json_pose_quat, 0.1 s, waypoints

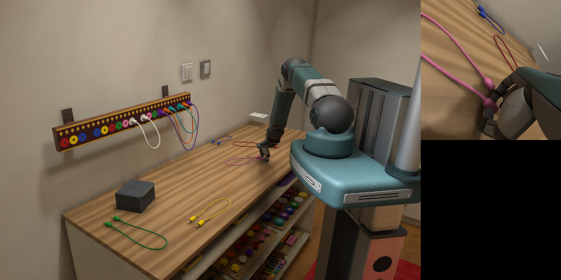R 34 -626 806, -10 -2 -99, 8 -100 1, 2, tips 18 34 105, 18 59 108, 6 44 66. Base. Camera 524 794 1506, -13 -92 -37, -99 14 0
{"arm": {"position": [0.034, -0.626, 0.806], "rotation": [0.010, 0.998, 0.039, -0.052], "gripper": 0.002, "thumb": [0.018, 0.034, 0.105], "index": [0.018, 0.059, 0.108], "middle": [0.006, 0.044, 0.066]}, "base": [0.000, 0.000, 0.000]}

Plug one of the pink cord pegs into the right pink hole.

{"arm": {"position": [0.034, -0.626, 0.874], "rotation": [0.009, 0.998, 0.033, -0.051], "gripper": 0.000, "thumb": [0.019, 0.043, 0.101], "index": [0.020, 0.049, 0.102], "middle": [0.006, 0.044, 0.064]}}
